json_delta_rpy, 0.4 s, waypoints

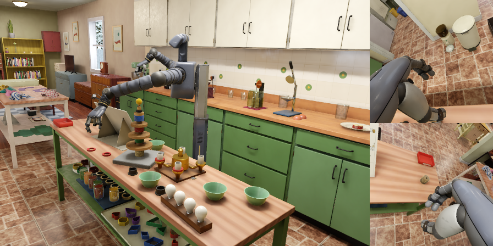R 429 -210 443, 0 0 -100, 98 21 0, 25, tips 15 27 125, 24 66 125, 6 67 125, -10 41 66, -22 39 59. L 489 663 204, 0 0 -100, -40 -92 0, 67, tips 15 -6 124, 24 -88 125, 6 -88 125, -10 -40 66, -21 -39 59. Base. Camera -164 2148 663, 8 -96 -26, -100 -9 3

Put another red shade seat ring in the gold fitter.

{"right": {"position": {"x": 0.0, "y": 0.1, "z": 0.0}, "grip": 0.25, "thumb": {"thumb_x": 0.2, "thumb_y": 0.2, "thumb_z": 0.0}, "index": {"index_x": 0.0, "index_y": 0.1, "index_z": 0.0}, "middle": {"middle_x": 0.0, "middle_y": 0.1, "middle_z": 0.0}, "ring": {"ring_x": 0.0, "ring_y": -0.1, "ring_z": -0.2}, "little": {"little_x": 0.3, "little_y": 0.0, "little_z": 0.1}}, "left": {"position": {"x": -13.7, "y": -79.3, "z": -81.8}, "rotation": {"roll": -0.5, "pitch": 0.0, "yaw": 28.6}, "grip": 0.70, "thumb": {"thumb_x": 0.0, "thumb_y": 0.3, "thumb_z": 0.0}, "index": {"index_x": -0.7, "index_y": -0.5, "index_z": 0.0}, "middle": {"middle_x": 0.0, "middle_y": -0.2, "middle_z": 0.0}, "ring": {"ring_x": 0.0, "ring_y": 0.1, "ring_z": 0.0}, "little": {"little_x": 0.7, "little_y": -0.1, "little_z": -0.5}}}
